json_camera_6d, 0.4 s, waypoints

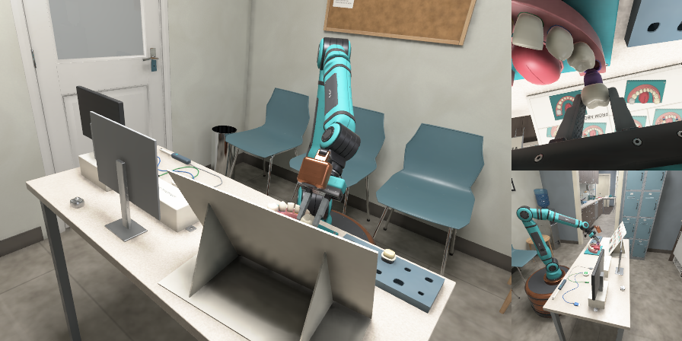R 133 122 892, -41 88 -23, 84 27 -46, 32. Base. Camera 569, 7 -91 -42
{"arm": {"position": [0.133, 0.122, 0.892], "rotation": [0.345, 0.381, 0.857, 0.844, 0.274, -0.462], "gripper": 0.032}, "base": [0.000, 0.000, 0.000]}

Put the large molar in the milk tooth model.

{"arm": {"position": [0.131, 0.149, 0.904], "rotation": [0.345, 0.381, 0.858, 0.844, 0.274, -0.462], "gripper": 0.000}, "base": [0.000, 0.000, 0.000]}
